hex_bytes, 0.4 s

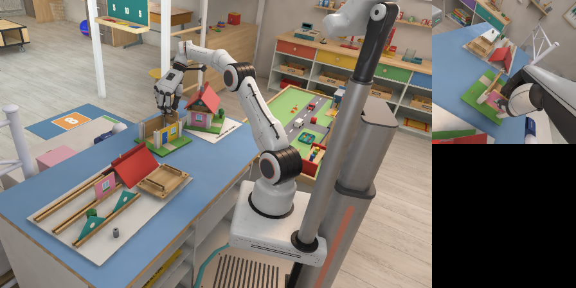R -148 691 1346, 2 100 0, -55 2 -84, 0, tips 23 59 176, 30 81 177, 5 79 175, -14 57 94, -31 56 84. Base. Camera 819, 5 53 84, 100 -9 0

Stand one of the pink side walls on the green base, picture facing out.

7FF8069F1800800800FFF800800800800800800800800800800800800800800800800800800
